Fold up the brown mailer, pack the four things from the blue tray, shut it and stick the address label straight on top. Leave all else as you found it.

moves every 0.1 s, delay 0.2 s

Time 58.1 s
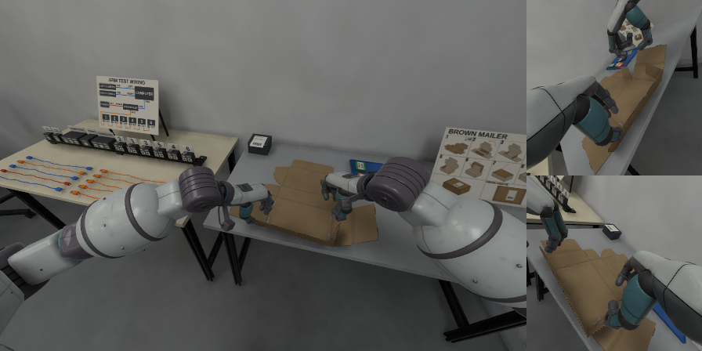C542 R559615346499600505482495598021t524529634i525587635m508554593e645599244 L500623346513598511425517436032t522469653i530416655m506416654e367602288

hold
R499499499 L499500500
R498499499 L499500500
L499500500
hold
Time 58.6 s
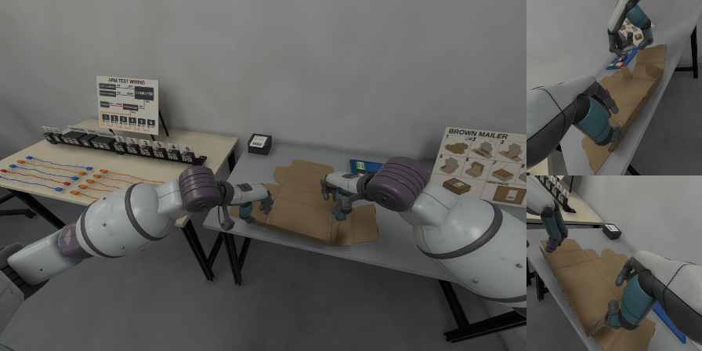C542 R558615346499600505482495598021t524529634i525587635m508554593e645599244 L500623346513599511425517436032t522468653i530416655m506416654e367602288

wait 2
Lt500502501i500497501m499501499
Lt499512502i498485503m500512490
Lt499528502i495470502m501526470
Lt500534500i493466499m502526453
Lt501532496i494471495m502514459
Lm501504474
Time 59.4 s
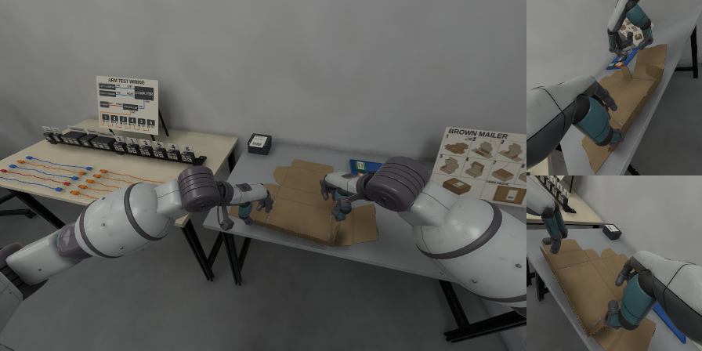C542 R558615346499600505482495598021t524529634i525587635m508554593e644599244 L500623346513599511425517436052t521488656i526392658m507438633e367602287

Lm501502489
Lt500503499m500501493
Lm500499495
Lt500501500m500499497
Rt500498504i499503506m500500504
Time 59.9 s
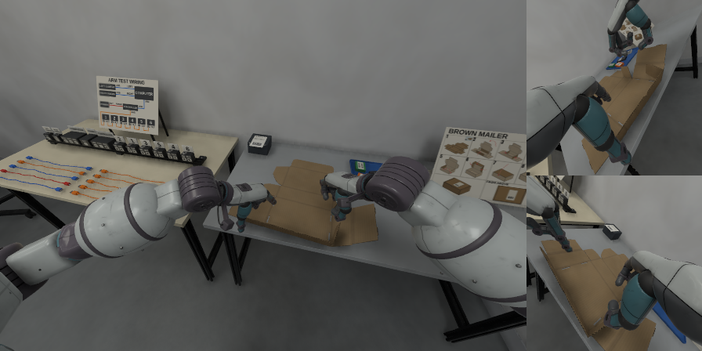C542 R558615346499600505482495598021t524529634i525587635m508554593e644599244 L500623346513599511425517436084t522513652i522371653m508447595e367602287

Rt500488514i499516516m499502522
Rt500475519i502531518m498525548
Rt501463514i504535510m498565554
Rt499470504i505521502m499564535
Rt497483499i504508499
